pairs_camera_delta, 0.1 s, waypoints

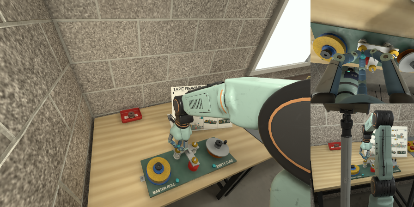R 114 208 600, 1 81 58, 100 2 -3, 10, tips 0 -12 146, 13 7 146, -12 7 146. Base. Camera 619, 0 -81 -58

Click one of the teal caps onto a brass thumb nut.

position x=+0 y=+8 z=+6 grip=-10 thumb thumb_x=+0 thumb_y=+9 thumb_z=-4 index index_x=-12 index_y=-6 index_z=-6 middle middle_x=+12 middle_y=-6 middle_z=-7 | base forward=+0 left=+0 turn_left=+0.0
